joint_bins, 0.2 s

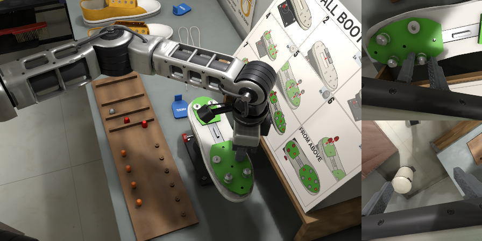R joints 127 34 -89 111 -53 99 -100, 321 -98 355, 0 0 -100, 0 100 0, 110. L joints 90 38 -82 63 -94 97 -159, 565 294 178, 0 0 -100, 5 100 0, 25. Torso joints 357. Base. Camera 474 -176 873, -5 61 -79, 100 9 0

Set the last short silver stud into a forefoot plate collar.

128 128 128 128 128 128 128 255 130 128 129 129 129 131 129 59 128 128 128 128
